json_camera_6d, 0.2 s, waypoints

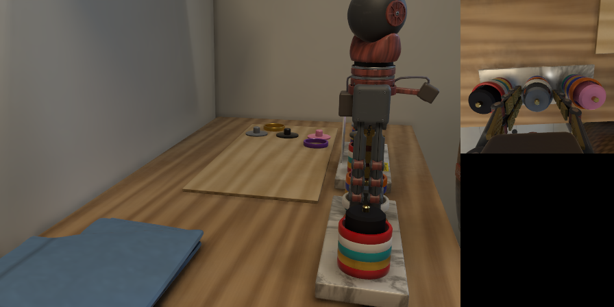R 217 64 765, 2 96 27, 27 -27 92, 71. Base. Camera 372, -1 -96 -27
{"arm": {"position": [0.217, 0.064, 0.765], "rotation": [-0.962, -0.056, 0.266, 0.271, -0.269, 0.924], "gripper": 0.071}, "base": [0.000, 0.000, 0.000]}

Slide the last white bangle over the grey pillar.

{"arm": {"position": [0.218, 0.079, 0.769], "rotation": [-0.962, -0.062, 0.265, 0.272, -0.260, 0.927], "gripper": 0.064}, "base": [0.000, 0.000, 0.001]}
